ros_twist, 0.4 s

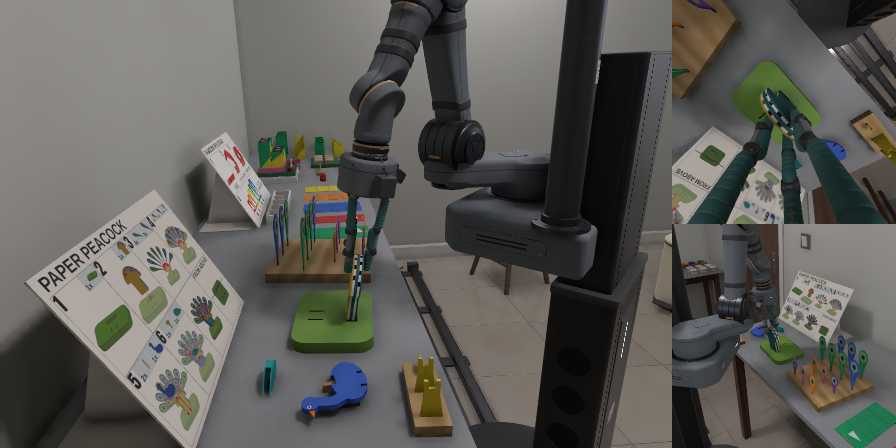R 243 335 133, 12 10 -99, -77 -62 -15, 30. Base. Camera -268 940 476, 64 -70 -32, -75 -66 -4

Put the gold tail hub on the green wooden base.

twist: {linear: {x: 0.005, y: 0.004, z: -0.011}, angular: {x: -0.07, y: 0.07, z: 0.00}}
gripper: {position: 0.024}
cmd_vel: {linear: {x: 0.000, y: 0.000}, angular: {z: 0.000}}
